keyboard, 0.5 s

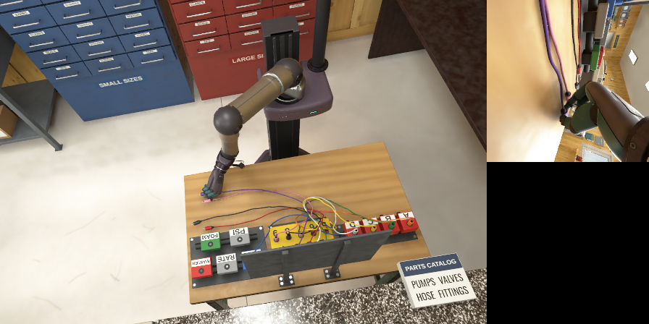R -335 1393 660, -76 65 -11, 14 0 -99, 4, tips 15 32 124, 16 57 126, 7 44 65, -9 41 57, -21 41 52. Base. Camera 1408, -10 86 50, 99 12 0

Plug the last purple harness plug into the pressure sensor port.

> d33 r77 s50 e13 l25 x4 thumb 0 -6 1 index -1 6 2 middle 0 1 -1 ring -1 2 0 little -1 1 0
